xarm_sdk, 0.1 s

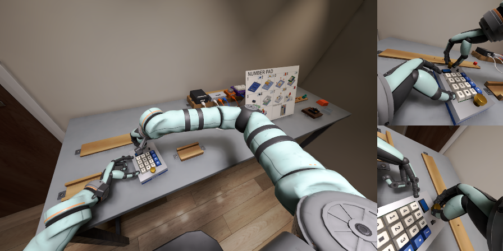R 519 -13 51, -1 -1 -100, 85 53 -1, 12, tips 13 28 104, 21 52 105, 5 54 105. L 451 31 35, 16 -86 -49, -98 -18 -1, 39, tips 17 -5 105, 16 -75 106, 6 -37 61. Base. Camera 173 -36 491, 63 -34 -70, -40 -91 8
right.set_servo_cartesian([519.2, -12.6, 51.1, -179.2, 0.1, 122.0])
right.set_gripper_position(128)
right.move_thumb(13.1, 27.9, 103.8)
right.move_index(20.7, 51.7, 105.0)
right.move_middle(5.2, 53.7, 104.9)
left.set_servo_cartesian([450.8, 30.7, 34.7, -179.3, -60.4, -80.5])
left.set_gripper_position(409)
left.move_thumb(16.6, -4.6, 105.0)
left.move_index(15.5, -75.2, 106.0)
left.move_middle(5.6, -36.8, 60.9)
base.move(0.0, 0.0, 0.0)

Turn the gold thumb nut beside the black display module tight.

right.set_servo_cartesian([521.3, -13.4, 50.6, -179.6, 0.4, 94.9])
right.set_gripper_position(0)
right.move_thumb(14.0, 36.6, 101.4)
right.move_index(19.3, 46.2, 103.6)
right.move_middle(5.0, 47.7, 102.8)
left.set_servo_cartesian([451.5, 31.2, 30.2, -180.0, -59.9, -79.7])
left.set_gripper_position(412)
left.move_thumb(12.2, -4.4, 104.8)
left.move_index(12.2, -74.5, 105.7)
left.move_middle(5.5, -36.7, 61.4)
base.move(0.1, -0.1, 0.0)
